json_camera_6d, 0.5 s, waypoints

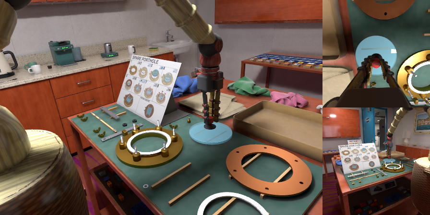R 192 40 860, 8 92 39, -79 30 -53, 26. Base. Camera 487, -8 -91 -40
{"arm": {"position": [0.192, 0.040, 0.860], "rotation": [0.608, 0.267, -0.748, -0.790, 0.301, -0.534], "gripper": 0.026}, "base": [0.000, 0.000, 0.000]}

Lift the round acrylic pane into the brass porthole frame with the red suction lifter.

{"arm": {"position": [0.194, 0.058, 0.868], "rotation": [0.607, 0.258, -0.752, -0.789, 0.305, -0.533], "gripper": 0.000}, "base": [0.000, 0.000, 0.000]}
